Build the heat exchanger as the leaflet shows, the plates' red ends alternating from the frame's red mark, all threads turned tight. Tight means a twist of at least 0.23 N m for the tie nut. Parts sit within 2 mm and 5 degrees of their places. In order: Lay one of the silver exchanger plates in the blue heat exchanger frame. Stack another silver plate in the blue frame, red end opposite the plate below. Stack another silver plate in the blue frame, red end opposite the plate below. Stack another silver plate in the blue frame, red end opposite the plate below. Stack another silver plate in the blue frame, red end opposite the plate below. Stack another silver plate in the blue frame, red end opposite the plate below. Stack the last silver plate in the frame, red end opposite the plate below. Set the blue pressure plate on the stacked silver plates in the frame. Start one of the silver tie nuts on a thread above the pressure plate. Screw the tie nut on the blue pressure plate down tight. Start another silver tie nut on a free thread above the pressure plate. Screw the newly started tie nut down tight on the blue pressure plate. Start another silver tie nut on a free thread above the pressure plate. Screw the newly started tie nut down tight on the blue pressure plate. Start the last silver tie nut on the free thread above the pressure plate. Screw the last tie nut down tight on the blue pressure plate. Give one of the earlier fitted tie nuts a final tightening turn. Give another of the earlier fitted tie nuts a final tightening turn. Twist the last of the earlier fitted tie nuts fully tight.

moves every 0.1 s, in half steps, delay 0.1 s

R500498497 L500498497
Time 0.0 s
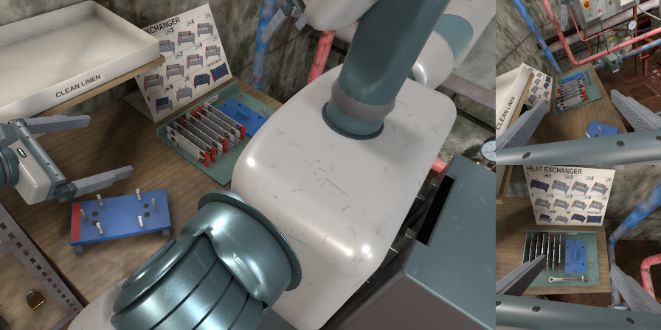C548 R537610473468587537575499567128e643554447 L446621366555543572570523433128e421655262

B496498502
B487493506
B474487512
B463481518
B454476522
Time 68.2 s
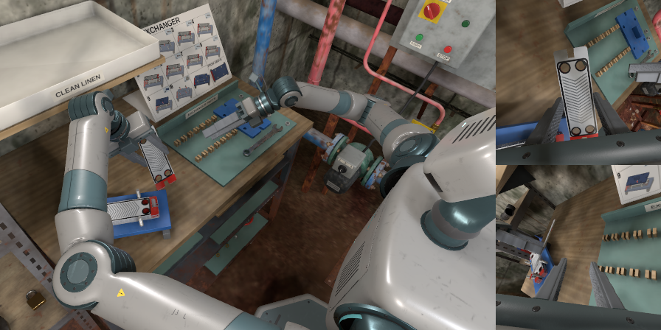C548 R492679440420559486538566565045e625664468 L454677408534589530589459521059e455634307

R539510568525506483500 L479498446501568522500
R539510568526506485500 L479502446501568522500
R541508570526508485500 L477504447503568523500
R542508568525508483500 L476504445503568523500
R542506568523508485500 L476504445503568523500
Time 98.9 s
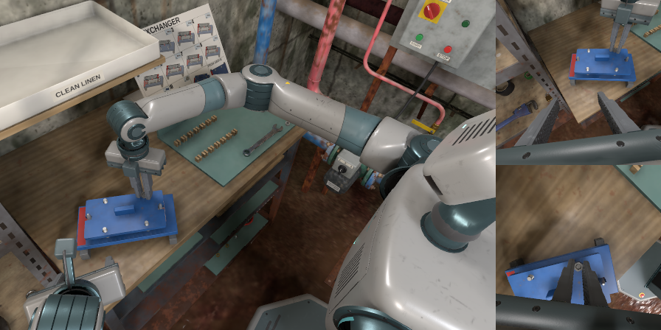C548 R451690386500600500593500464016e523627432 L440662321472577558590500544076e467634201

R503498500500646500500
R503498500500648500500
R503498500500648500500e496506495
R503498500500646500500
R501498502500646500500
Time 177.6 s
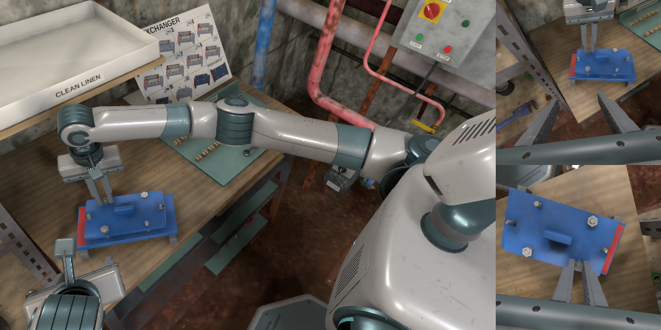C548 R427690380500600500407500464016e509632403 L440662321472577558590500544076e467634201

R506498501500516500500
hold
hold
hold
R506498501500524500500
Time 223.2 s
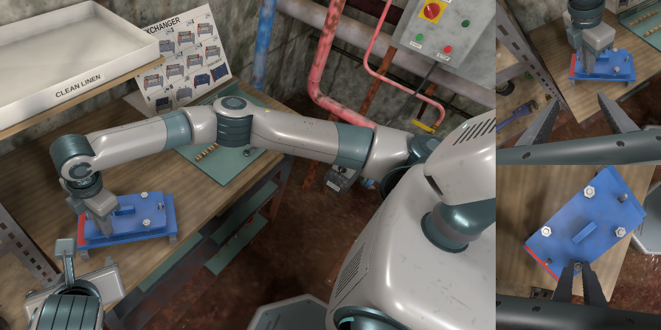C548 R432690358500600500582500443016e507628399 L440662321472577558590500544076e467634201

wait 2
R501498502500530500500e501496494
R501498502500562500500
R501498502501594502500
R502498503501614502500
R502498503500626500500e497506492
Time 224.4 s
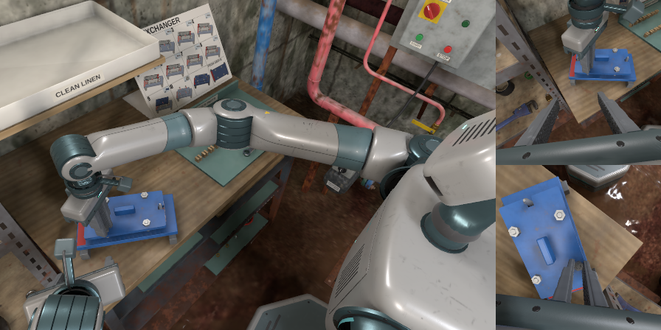C548 R432691358500600500460500409016e508630399 L440662321472577558590500544076e467634201

R501498502500612500500
R501498502500588500500
R501498502500556500500
hold
hold
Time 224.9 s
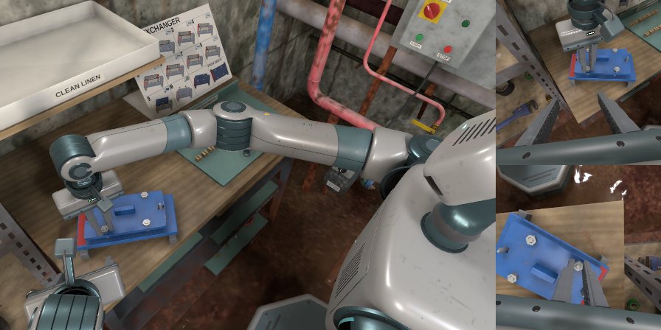C548 R432691359500600500418500443017e507631399 L440662321472577558590500544076e467634201

R503498500
hold
hold
R503498500500506500513
R503496500
hold
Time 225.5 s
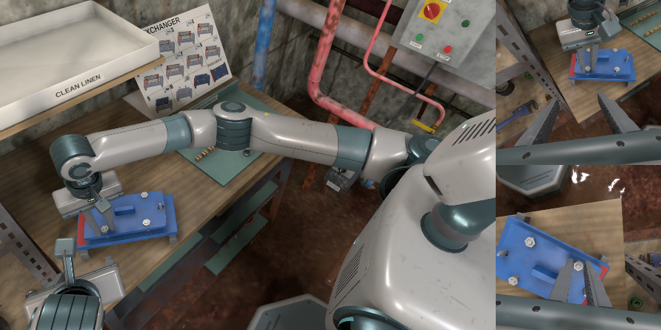C548 R432691359500600500416500446030e507631398 L440662321472577558590500544076e467634201

hold
hold
hold
R503492500
R503482500500498500500
R502468509500496500500
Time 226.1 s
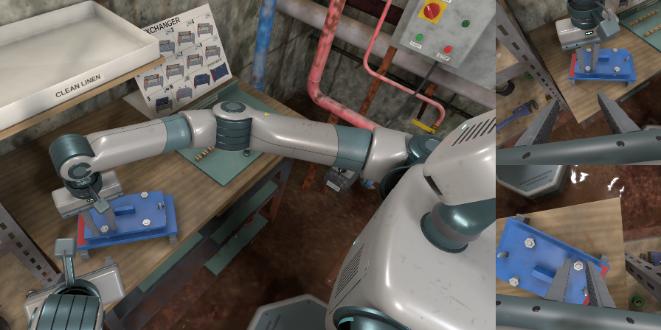C548 R432690359500600500415500447030e507631398 L440662321472577558590500544076e467634201

R498456524500492500500
R492454549500490500500
R484462578500488500500
R480482593500486500500
R482504595500486500500
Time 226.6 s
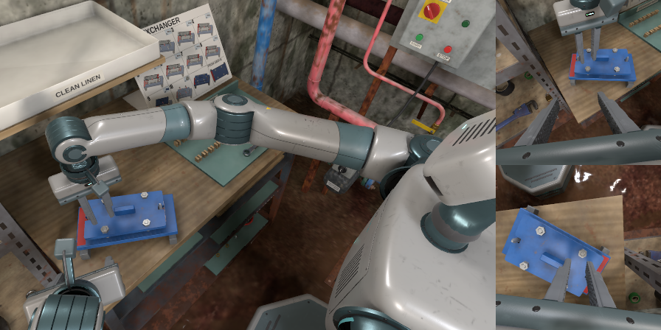C548 R430682367500600500419500441030e508626401 L440662321472577558590500544076e467634201

R485524577501488502500e505500514
R492538549501490502500
R498540527501492502500
R501532512
R502520506
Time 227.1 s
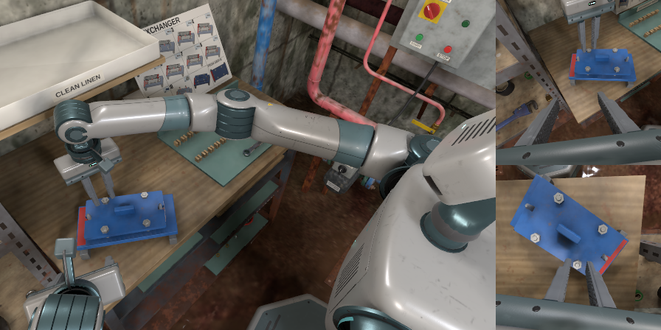C548 R427688379500600500424500435030e509627404 L440662321472577558590500544076e467634201

R503510500
hold
hold
hold
R504498502500500500471
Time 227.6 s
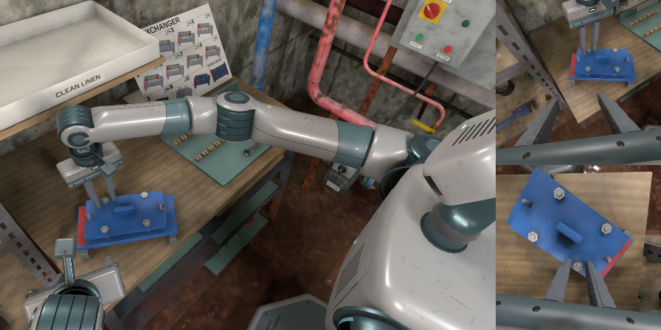C548 R427691380500600501424500435030e509628404 L440662321472577558590500544076e467634201

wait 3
R503498500
hold
hold
R503498500500516500500
R503498500500528500500
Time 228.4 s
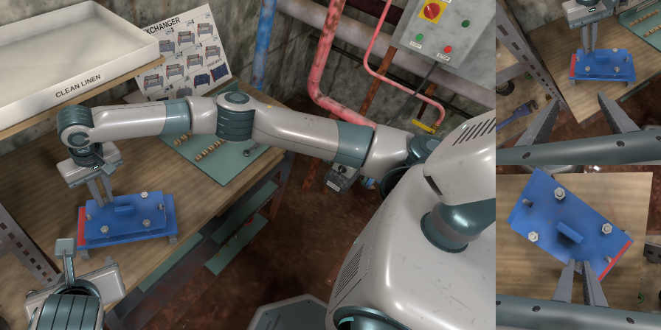C548 R427691380500600500424500435016e509628404 L440662321472577558590500544076e467634201

R503498500500530500500
hold
hold
hold
hold
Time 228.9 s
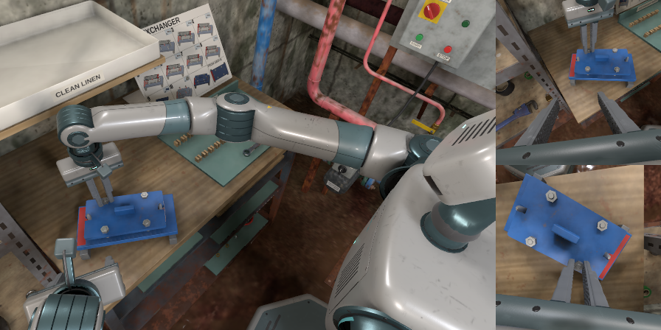C548 R427691380500600500418501443017e509629404 L440662321472577558590500544076e467634201

R503498500500506500517
hold
R503496500
hold
hold
hold
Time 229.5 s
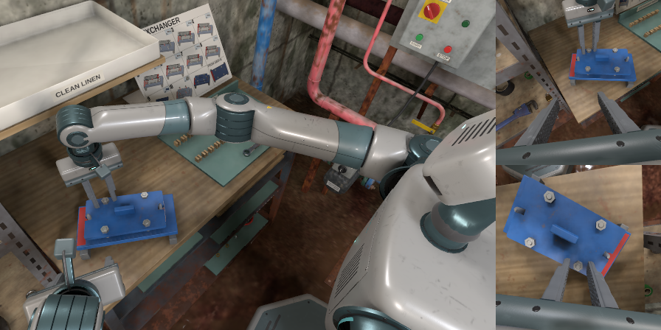C548 R427690380501600500416501445034e509629403 L440662321472577558590500544076e467634201

R504496502
R504488502
R506476501
R508456501500500503500
R516440501499500506500
R532436503501500512500
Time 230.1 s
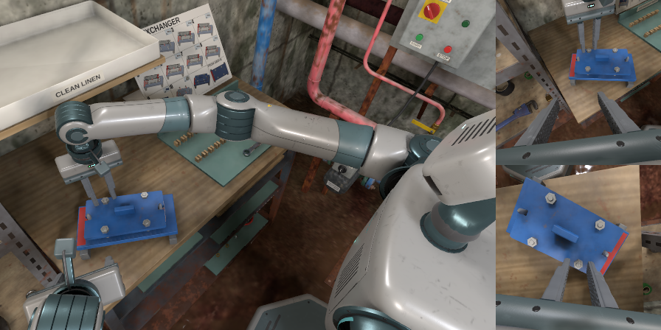C548 R427686380500600500416500446034e509626406 L440662321472577558590500544076e467634201

R552440506502500516500
R570448509503500523500e552498611
R583456510502498526500
R593462510502498529500
R603462510501500532500
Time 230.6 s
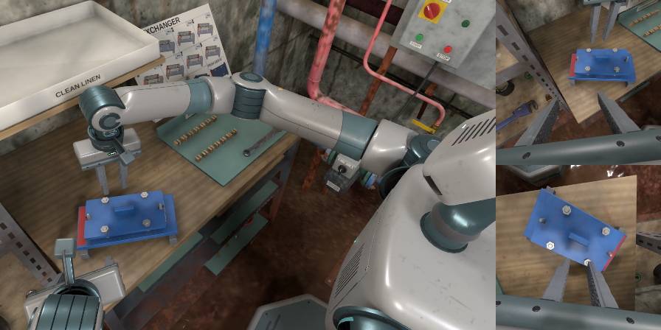C548 R439675381485599503417489445034e520626428 L440662321472577558590500544076e467634201

R613460512504500535500
R618458513504500538500
R623456512504500538500
R620456512502500536500
R611458511504500535500e575498566
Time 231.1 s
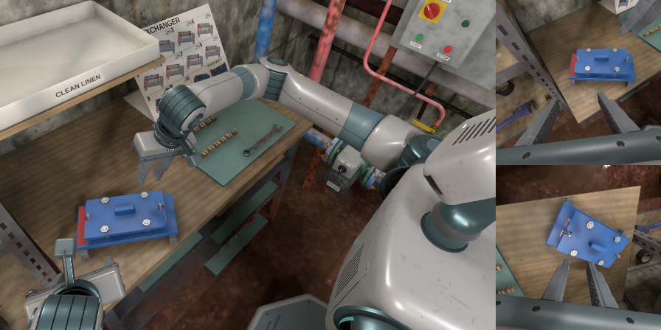C548 R464665384456590506424467444034e538628448 L440662321472577558590500544076e467634201

R592466508503500528500e562496551 Le496502505
R568474506503500520500
R541488504
R520492503
hold
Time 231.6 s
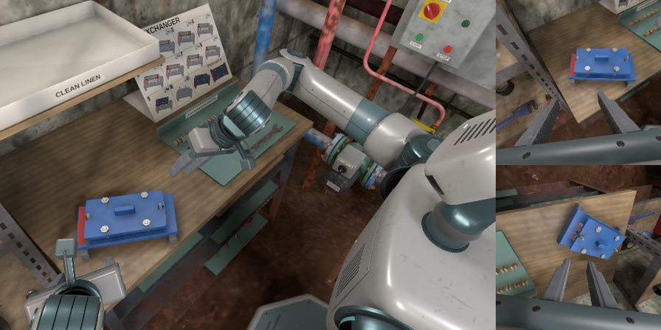C548 R476661385444583507429457444034e546627456 L440662321472577558590500544076e467634201

hold
hold
hold
hold
hold
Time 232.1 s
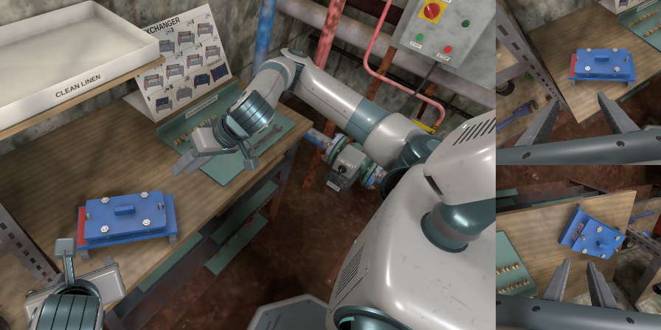C548 R477661385444583507429457444034e546627456 L440662321472577558590500544076e467634201

hold
hold
hold
hold
hold
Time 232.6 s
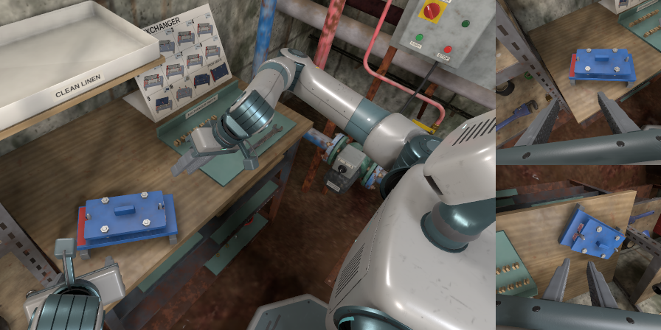C548 R477661385444583507429457444034e546627456 L440662321472577558590500544076e467634201

done
